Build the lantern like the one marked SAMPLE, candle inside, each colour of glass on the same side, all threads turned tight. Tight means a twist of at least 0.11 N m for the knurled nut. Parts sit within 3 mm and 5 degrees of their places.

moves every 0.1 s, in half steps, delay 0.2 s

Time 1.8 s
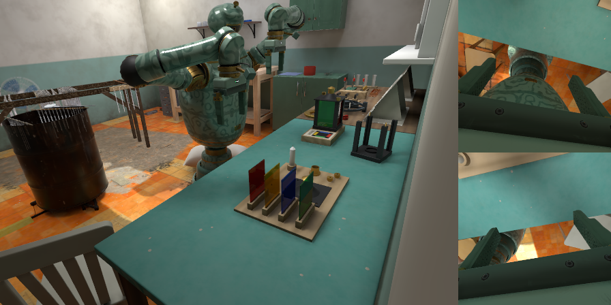C524 R501556445501600500442501419110e431517451 L551535540500600500443500418110e586481604

hold
R499492502 L497492501
R499476502e503498499 L497476503e492476505
R499460502e503488499 L497462503e484456509
R497458503e502476501 L497458501e481448510
R499464502e502476501 L499464502e485456507
R503476499e504484500 L503476499e492468505
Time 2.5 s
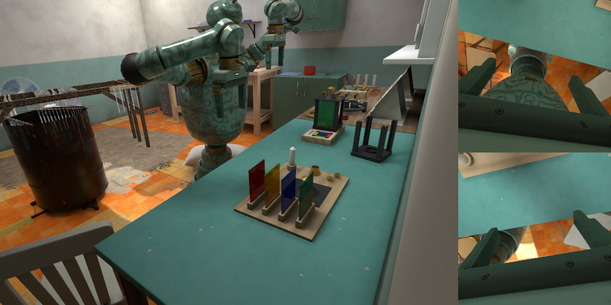C524 R501549445501600500442501419110e432514451 L551527541500600500443500418110e583473605

R503492499e503500497 L503492497
hold
hold
L499498502
hold
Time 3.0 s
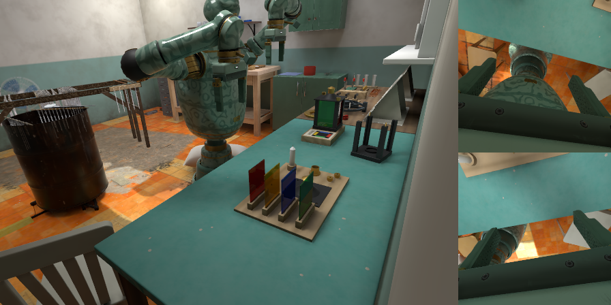C524 R501546445500600500442500419110e432513451 L551525540500600500443500418110e582469606

B500500499
R500500500 B502498493
B506494482
B510490471
B512487461
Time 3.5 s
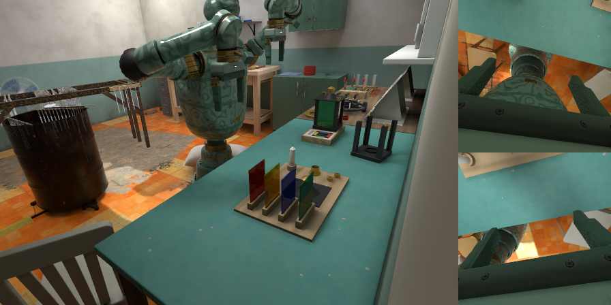C524 R498546443500600500440500420110e429512450 L550525537500600500441500419110e582469601

B515484451
B518482442
B520479435
B521477430
B522475425
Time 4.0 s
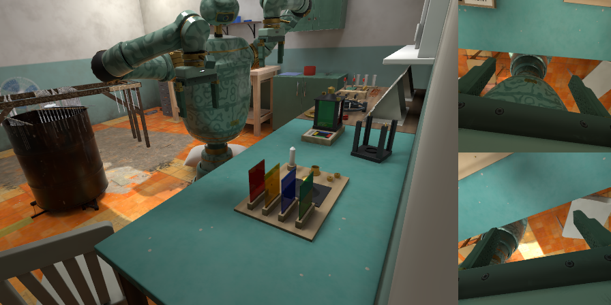C524 R471546429500600500425500434110e405512449 L541525510500600500426500432110e585469567

B523474423
B524474423
B523475425
B522476428
B521478432
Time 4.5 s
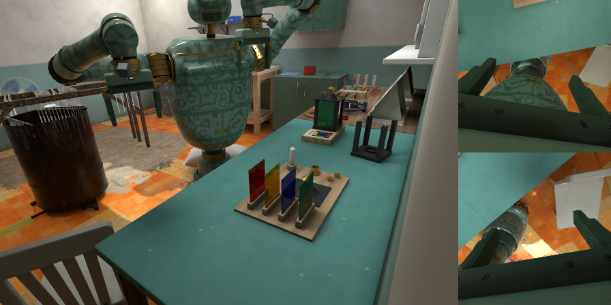C524 R427546418501600500409500458110e370512457 L517525476500600500410500457110e576469518

B519480439
B516482446
B514485455
B511489465
B507493476
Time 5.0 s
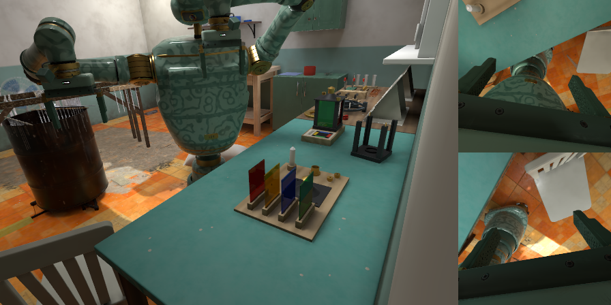C524 R390546419501600500402501481110e345512469 L491525454500600500402500479110e560469483

B504496488
hold
hold
hold
hold
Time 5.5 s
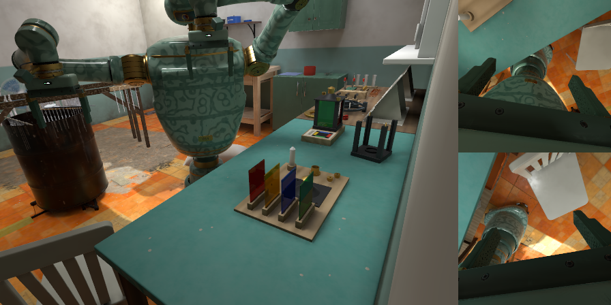C524 R385546420500600500401500484110e340512472 L488525451500600500402500482110e555469476

hold
L502498501
L513498494499506502500
L531498486499516504500
L554498476498524506500
L577502467498532506500
L599508465496540505500e580548520
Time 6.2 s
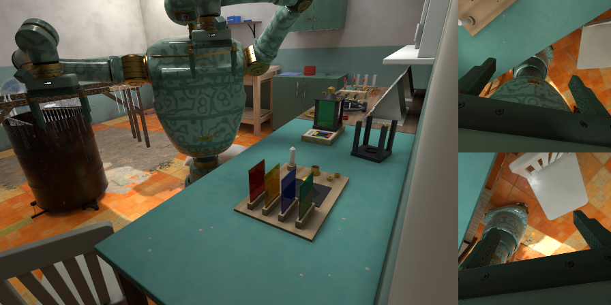C524 R385546420501600500401500484110e340512472 L492524449498600499400498491110e563473477

L617516468494544504500e589556532
L632526473495546502500e594570540
L645536480494546500500e590574551
L650546493495546496500
L651552508498544495500
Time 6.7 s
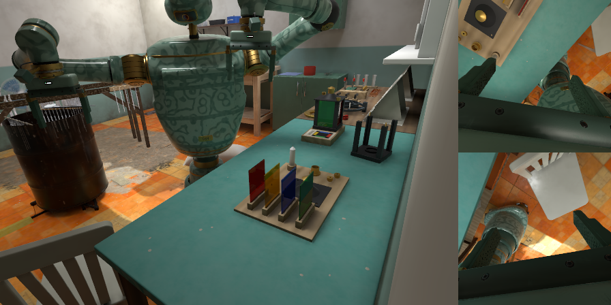C524 R385546420501600500401500484110e340512472 L524529440492600497405494531110e587491486

L641554522499542491500
L627550531502536490500
L605542534504528491500
L582534533503522493500
L556524526502516494500
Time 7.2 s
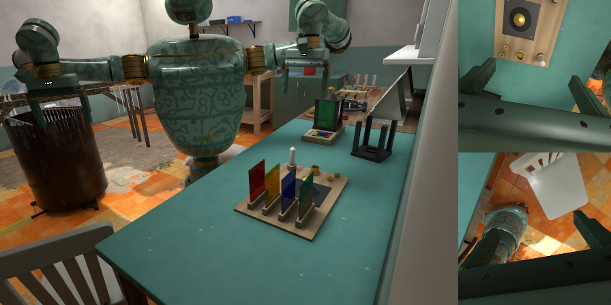C524 R385546420500600500401500484110e340512472 L562543445496600498424498565110e603508506

L530512516501508496500
hold
L500500500501500498500
hold
hold
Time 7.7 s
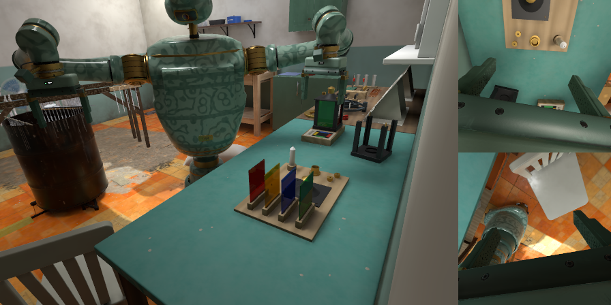C524 R385546420500600500401500484110e340512472 L573548450499600500431499572110e605511512

L499510502500500500460
L499524502500500500460
L501544503500500500460
L502564505
L502580505
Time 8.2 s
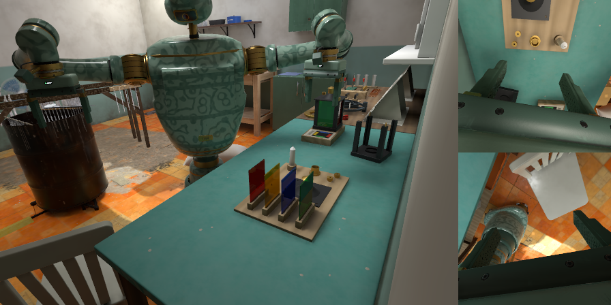C524 R385546420500600500401500484110e340512472 L573552450500600500431500572065e605514512

L502588505498498499500
L502590505
L502590507
L502590505
L502590505
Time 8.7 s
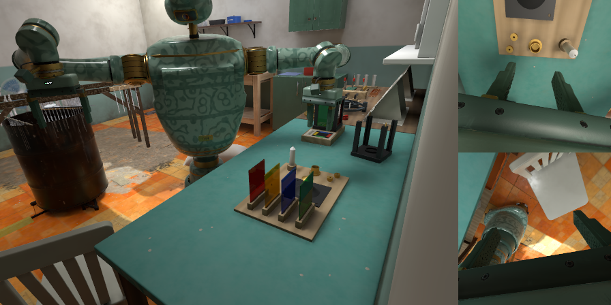C524 R385546420500600500401500484110e340512472 L573576451500600500430500571055e606522515

L500584504500498500500
L500572504
L501552503
L501530503
L499514502
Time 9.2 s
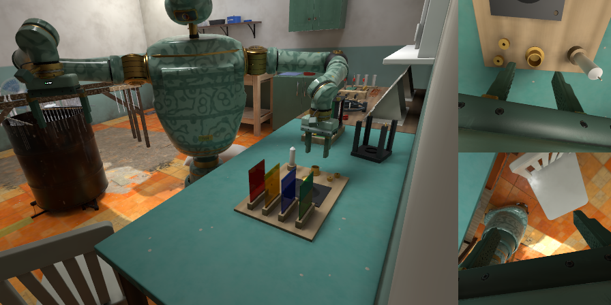C524 R385546420500600500401500484110e340512472 L574598452500600501429500571055e605528514

hold
hold
hold
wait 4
L499510502
L499524502
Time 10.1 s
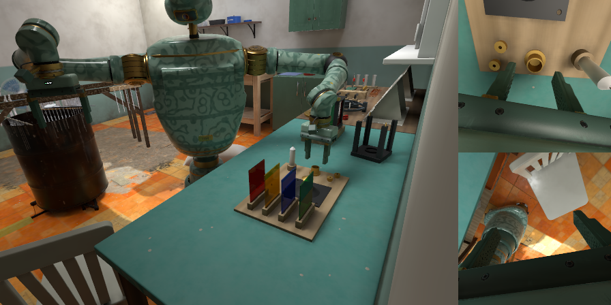C524 R385546420500600500401500484110e340512472 L574601452500600500429500571055e605528514

L499532502
L500534500497500501500
L500530500
L499522502
hold
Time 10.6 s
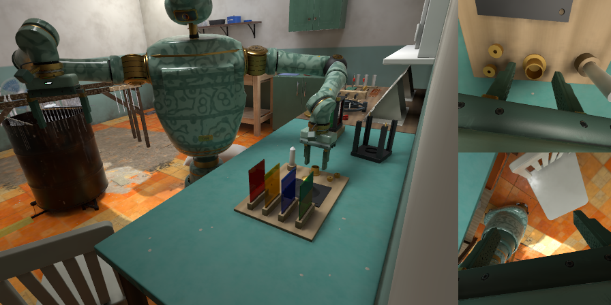C524 R385546420500600500401500484110e340512472 L574609452500600500429500571055e605531513

L500502500
hold
L500500500500500500460
L500498500500500500460
L499498502500500500460
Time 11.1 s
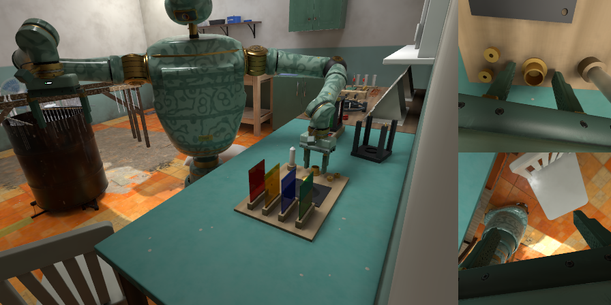C524 R385546420500600500401500484110e340512472 L574611452500600500430500571050e605532513

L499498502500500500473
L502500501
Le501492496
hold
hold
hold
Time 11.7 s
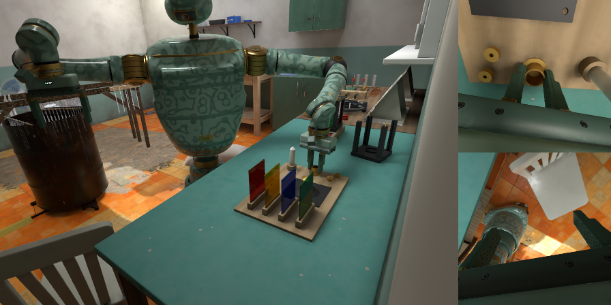C524 R385546420500600500401500484110e340513472 L574611452500600500430500571027e605531513

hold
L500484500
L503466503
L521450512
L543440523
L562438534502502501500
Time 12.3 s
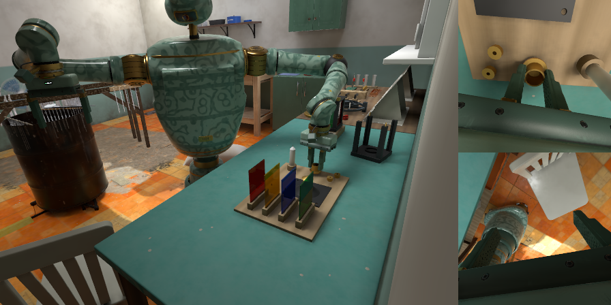C524 R385546420500600500401500484110e340513472 L575606453500600500430500571028e606528516

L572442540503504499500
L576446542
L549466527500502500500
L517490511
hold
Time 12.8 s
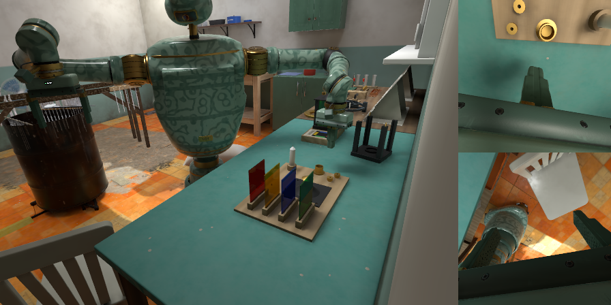C524 R385546420500600500401500484110e340513472 L592590462500600500431500572000e607523533

L500500500500500500540
L494498498500500500540
L486500492500500500540
L472510483500498500516
L456524475
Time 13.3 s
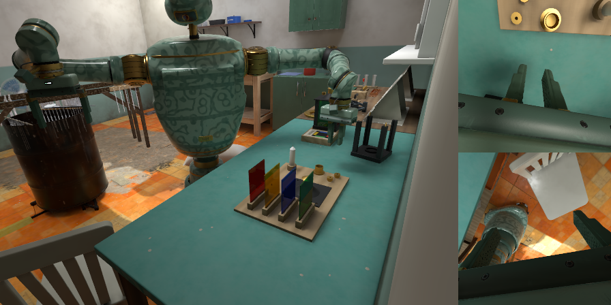C524 R385546420500600500401500484110e340513472 L592590462500600500431500573050e607523532

L449534472500498500500
L448538469500498500500
L460534476500498500500
L475526486500498500500
L487514495
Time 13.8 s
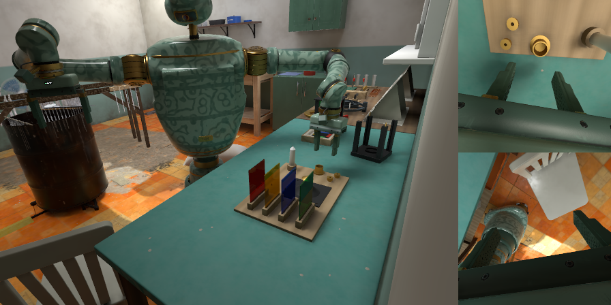C524 R385546420500600500401500484110e340513472 L580598455500600500430500571055e606527519

hold
L500500500
hold
hold
L502506501
L502520501
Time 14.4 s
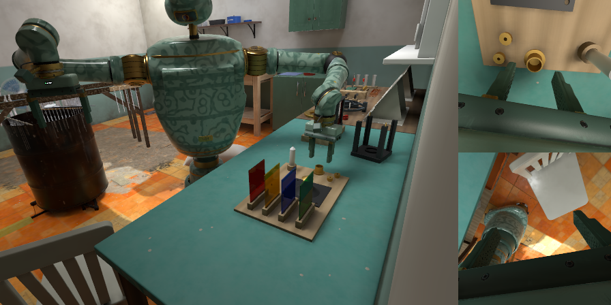C524 R385546420500600500401500484110e340513472 L578601453500600500429500571055e606528517

L500532500
L500538500
L497534501
L499526502
L502514501
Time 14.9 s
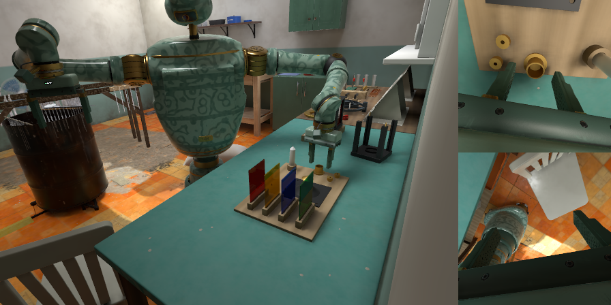C524 R385546420500600500401500484110e340513472 L578608453500600500429500571055e605530516

L499504502
hold
L500498500500500500460
L500498500500500500460
L500500500500500500460
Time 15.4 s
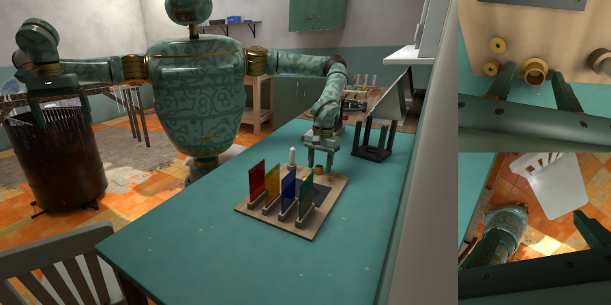C524 R385546420500600500401500484110e340513472 L578611454500600500429500571055e605531515

L500500500500500500473
hold
hold
L499486502
L501468503
L507442505
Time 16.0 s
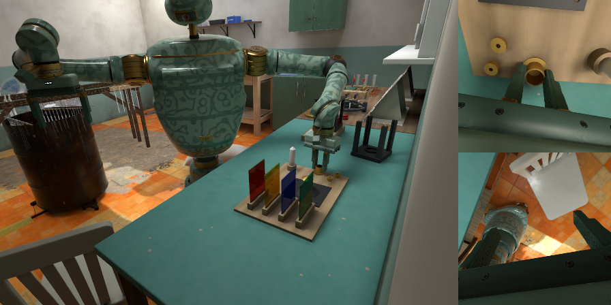C524 R385546420500600500401500484110e340513472 L578611453500600500429500571026e605531516

L514424508
L530416518
L548418527501502498500
L562428534
L572438540502502501500
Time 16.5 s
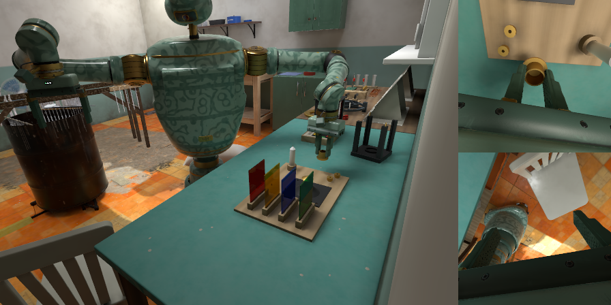C524 R385546420500600500401500484110e340513472 L583592456500600500430500571026e607524525

L580450543502504501500
L584458545
L587462548501502498500
L587466548501504498500
L587468548e493500540
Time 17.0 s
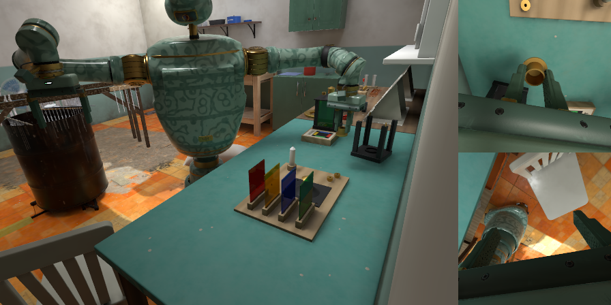C524 R385546420500600500401500484110e340513472 L604578468500600500432500573026e606520541

L588468549500502500500e494504532
L588474549500504500500
L587482548501504498500
L587498548
L582520544499502497500
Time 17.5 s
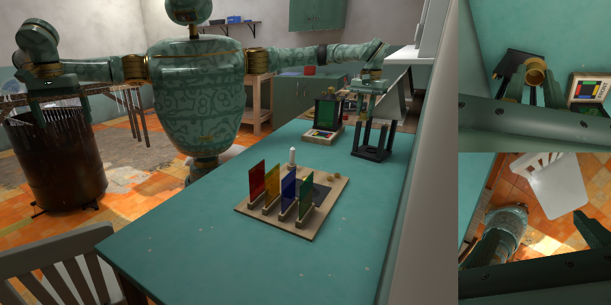C524 R385546420500600500401500484110e340513472 L628570481499600500434499575026e604520549

L557552530
L528576515501502498500
L510584506
L502580501e501510496
L500562500e504512495
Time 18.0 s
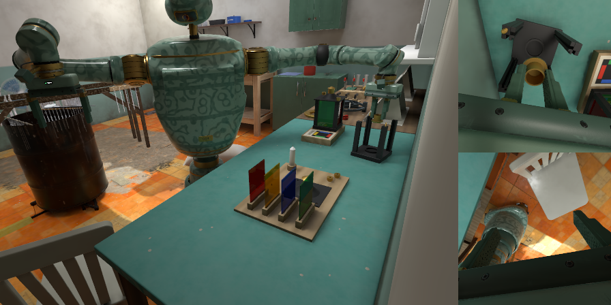C524 R385546420500600500401500484110e340513472 L643582490499600500436499577026e604521549

L500538500
L498518499
hold
hold
hold
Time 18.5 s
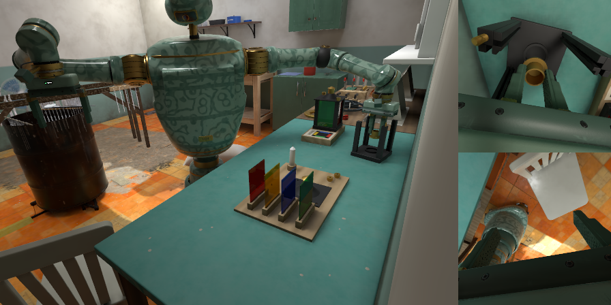C524 R385546420500600500401500484110e340513472 L643594490500600500436500577026e604522548

L499512502
L499526504
L499538504
L497546503
L497540501500500500500
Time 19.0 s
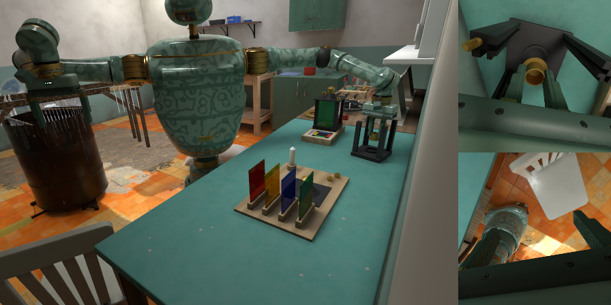C524 R385546420500600500401500484110e340513472 L643598490500600500436500577026e605523547

L500528500
L500514500
hold
hold
hold
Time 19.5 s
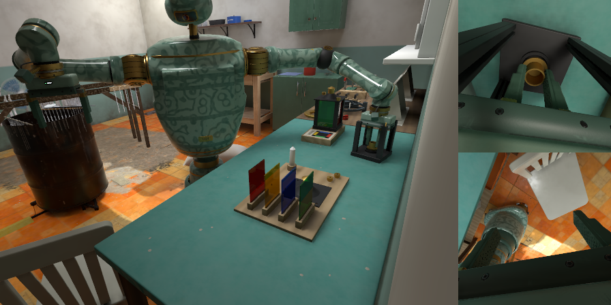C524 R385546420500600500401500484110e340513472 L643606490500600500436500577026e605523545

hold
L500502500
L500506500
L500508500
L499508502
L499508502
